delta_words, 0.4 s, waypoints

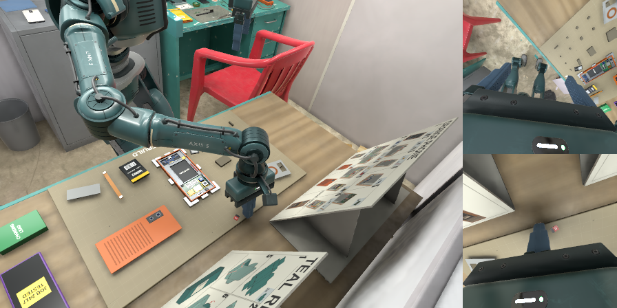R 114 592 370, 10 99 -13, -81 0 -58, 0. L 70 340 794, 0 100 0, -25 0 -97, 110. Base. Camera 614, 9 72 69, 99 -12 0

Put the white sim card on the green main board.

R right 8 up 15 near 9 tipaway 4 ccw 3 tipleft 4 open 21 L right 0
